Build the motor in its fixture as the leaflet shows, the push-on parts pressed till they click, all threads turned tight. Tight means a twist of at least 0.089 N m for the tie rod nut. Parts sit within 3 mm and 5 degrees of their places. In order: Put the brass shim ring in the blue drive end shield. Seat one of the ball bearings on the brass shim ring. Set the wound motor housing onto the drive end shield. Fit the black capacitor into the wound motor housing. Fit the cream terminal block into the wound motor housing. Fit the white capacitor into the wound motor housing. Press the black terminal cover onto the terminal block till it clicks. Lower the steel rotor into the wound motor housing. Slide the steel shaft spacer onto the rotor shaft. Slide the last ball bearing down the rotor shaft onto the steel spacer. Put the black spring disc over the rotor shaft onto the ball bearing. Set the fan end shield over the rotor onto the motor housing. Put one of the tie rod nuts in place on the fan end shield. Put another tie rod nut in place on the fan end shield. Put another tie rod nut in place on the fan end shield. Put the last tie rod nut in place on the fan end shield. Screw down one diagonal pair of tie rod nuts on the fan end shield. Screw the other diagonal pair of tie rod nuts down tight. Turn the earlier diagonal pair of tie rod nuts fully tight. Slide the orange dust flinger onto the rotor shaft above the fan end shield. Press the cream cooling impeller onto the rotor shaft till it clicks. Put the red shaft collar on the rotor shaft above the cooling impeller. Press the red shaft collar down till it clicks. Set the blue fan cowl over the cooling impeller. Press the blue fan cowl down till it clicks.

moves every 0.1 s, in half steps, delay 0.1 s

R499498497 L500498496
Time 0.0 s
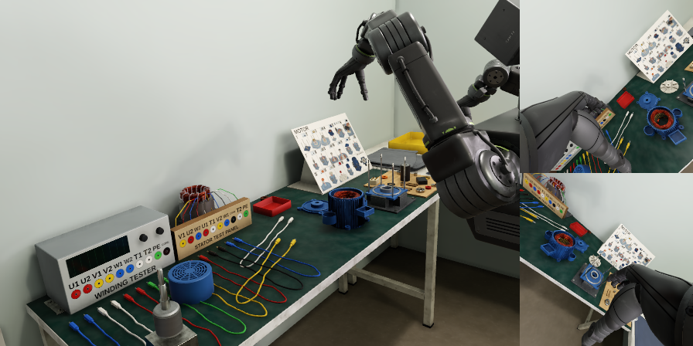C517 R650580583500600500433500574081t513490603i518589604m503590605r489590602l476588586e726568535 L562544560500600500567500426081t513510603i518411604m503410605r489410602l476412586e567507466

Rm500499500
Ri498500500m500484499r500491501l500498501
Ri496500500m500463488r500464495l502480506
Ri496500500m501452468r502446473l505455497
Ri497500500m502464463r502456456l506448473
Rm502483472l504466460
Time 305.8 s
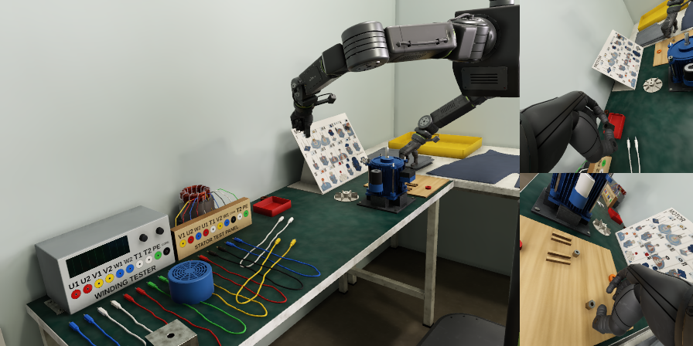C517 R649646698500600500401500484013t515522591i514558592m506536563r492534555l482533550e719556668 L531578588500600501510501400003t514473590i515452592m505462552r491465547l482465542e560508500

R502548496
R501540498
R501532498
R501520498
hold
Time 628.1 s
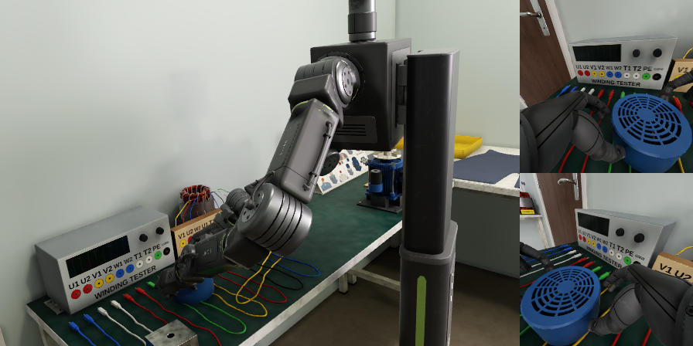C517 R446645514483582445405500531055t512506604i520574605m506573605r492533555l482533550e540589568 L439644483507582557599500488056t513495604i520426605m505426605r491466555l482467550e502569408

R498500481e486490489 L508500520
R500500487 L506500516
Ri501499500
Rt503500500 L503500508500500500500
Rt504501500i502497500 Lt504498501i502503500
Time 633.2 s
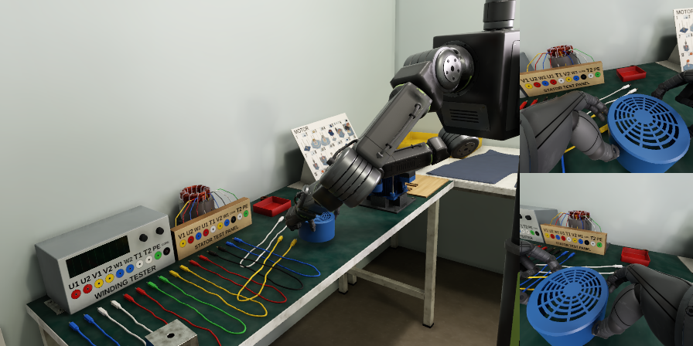C517 R542637571458582461432500573056t506505604i518576605m506570605r491534551l482534546e650586578 L524637551533582546581500442046t506490604i519430605m505433605r492466554l482467548e541568451

R553418542500506500500e557488557 L558418555500508500500
R568424553497506501500 L571426568503508499500
R576432559497508501500 L579432576501510498500
R579434561499506502500 L582434578501510498500
R581434562499506502500 L584434579501510498500
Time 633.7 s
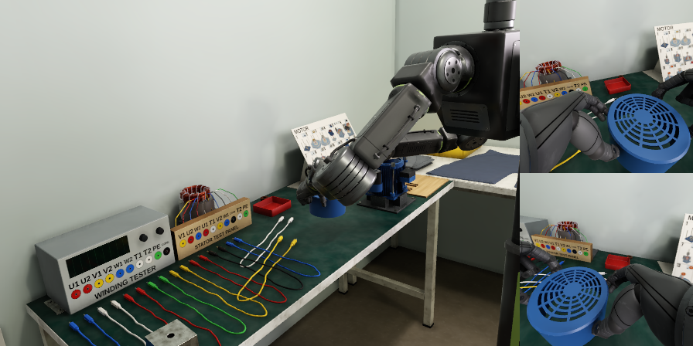C517 R555622582457582463435500576056t506505604i518576605m506570605r492535550l482534546e663584590 L535622563535582544579500438046t506490604i519430605m505433605r492466554l482467548e539569454

R578434563500506500500e576468548 L584436579503510499500e506542570
R578436563500508500500e575464548 L584436579503510499500e507542577
R578436563500508500500 L584436579503510499500
R581438562499508502500 L584436579501508498500
R580436564499506502500 L584434579500508500500
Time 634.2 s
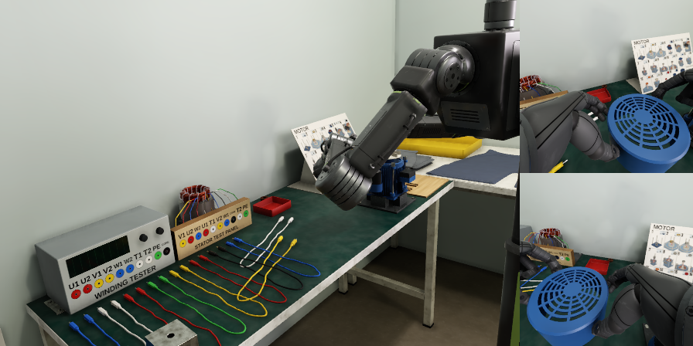C517 R571609597454582466440500580056t506505604i518576605m506570605r492535550l482534546e680578600 L551609579538582542575500433046t506490604i519430605m505433605r492466554l482467548e540577468

R580436564499506502500 L585434577500510500500
R579436561500506500500 L585434577502510501500
R579436561500506500500e574440525 L585436577503510499500
R578434563500508500500 L584436579501510498500
R578434563499508502500 L582436578501510498500
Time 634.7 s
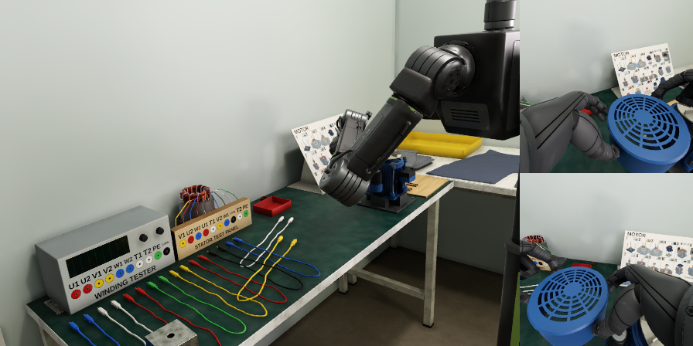C517 R588596612452582469444499583056t506505604i518576605m506570605r492535550l482534546e697568606 L567596595540582540571500429046t506490604i519430605m505433605r492466554l482467548e544584489

R578436563497506501500 L585436577501510498500e525492621
R577436562500506500500 L585434577503510499500e510468621
R577436560500506500500 L583434576502508501500e492442621
R576436559500508500500 L583436576500508500500e484422619
R576442559499508502500 L581442575501508498500e487412614
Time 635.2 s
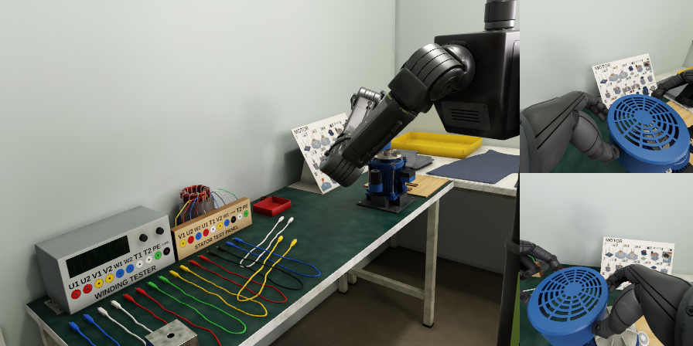C517 R605583627451582471450500586056t506505604i518576605m506570605r492535550l482534546e712554608 L583583612543582537566500425046t506491604i519430605m505433605r492466554l482467548e547580514

R572468557499506502500 L578468572501510498500e498420599
R566500552500506500500 L572502566e516448577
R545544535 L551544545503506499500e525488539
R523574516 L531574524e525516508
R504582500 L514582507
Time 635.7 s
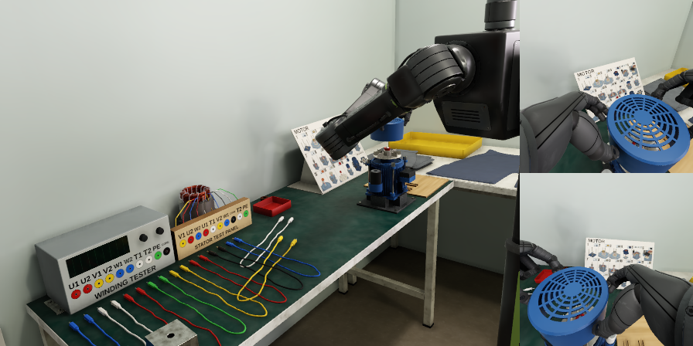C517 R619582639449582474454500589056t505505604i518576605m506570605r492535550l482534546e724545605 L596582625544582535562500422047t505491604i519430605m505433605r492466554l482467548e547567532

R496570494 L507572499
R495544493 L505546498
R495522491
hold
hold
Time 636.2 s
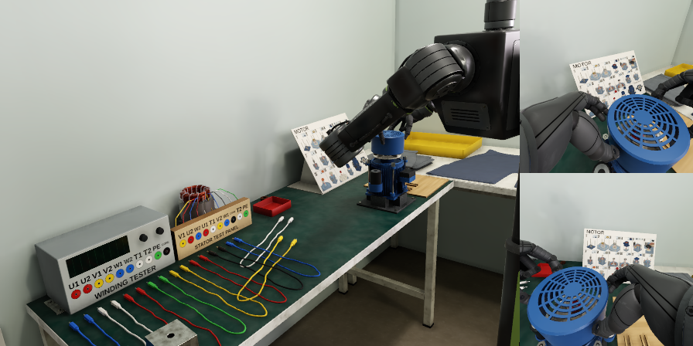C517 R620593640449582474454500589056t506505604i518576605m506570605r492535550l482534546e724549604 L597593626545582535562500422047t506491604i519430605m505433605r492466554l482467548e550572529

hold
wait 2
R491500491498500499500 L501502498497500496500
R487502489495498496500 L497504496496500494500
R487510489 L497514496
R489520490 L500522496
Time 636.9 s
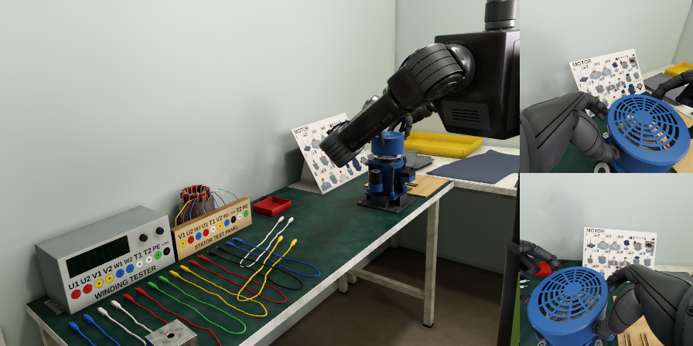C517 R620594639451583473454502589056t506505604i518576605m506570605r492535550l482534546e723550604 L597594626546582534562498422047t505491604i519430605m505433605r492466554l482467548e550572529

R493532492 L504534497
R495542491500500500500 L505542498
R495540491 L505542498
R494532490 L505532498
R493518492 L504518500
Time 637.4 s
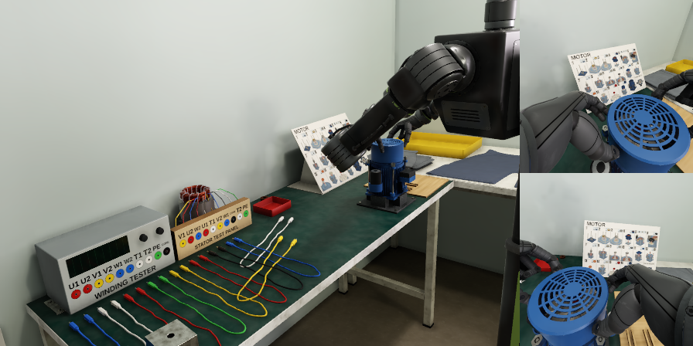C517 R619601639451583472454503589056t506505604i518576605m506570605r492535550l482534546e721552604 L596601625547582534562497422047t506491604i519430605m505433605r492466554l482467548e551575527

hold
L505502498
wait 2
Rt507505501i501494500 Lt507500501i501501501m500498501
Rt507502501i502497500m500503500r500500502l500500501 Lt507503501i501498501m500495501l500500501
Rt507498500i502499500m500506500r500501503l501499502 Lt507506500i501495500m500492500r500500501
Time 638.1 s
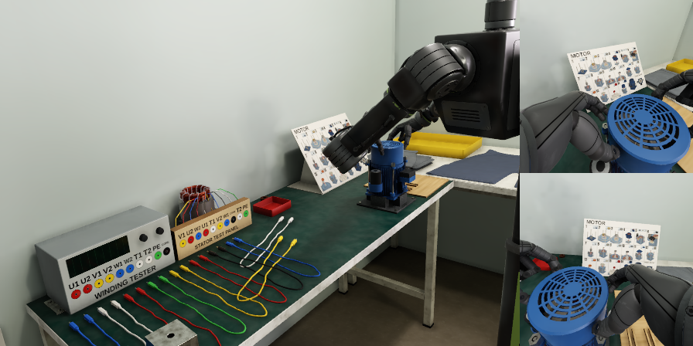C517 R619603639451583472454503589056t506505604i518576605m506570605r492535550l482534546e721554604 L596603625547582534562497422048t506491604i519429605m505432605r492466554l482467548e551576527

Rt507497500i502500500m500506500r500499505l500500503 Lt507506500i501495500m500492500l500500501
Rt508497500r500498503l500500502 Lt508505500i501495500l500500501
Rt509498501r500499502 Lt508504501
Rt510499501l500500501 Lt509502501
Rt510500501i501497501 Lt510501501i500501500
